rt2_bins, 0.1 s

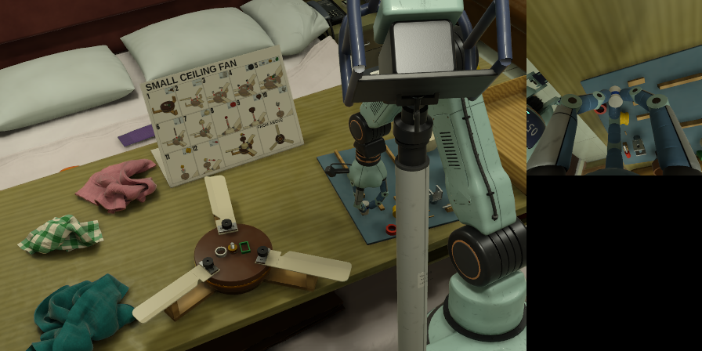R 382 19 74, 0 0 -100, 57 -82 0, 14, tips 0 -14 145, 14 9 146, -12 7 146. Base. Camera -707 728 1290, 70 -28 -65, -42 -91 -6

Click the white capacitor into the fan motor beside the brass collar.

0 129 148 132 128 129 142 216 128 128 128 128 128 128 128 128 128 128 128 128
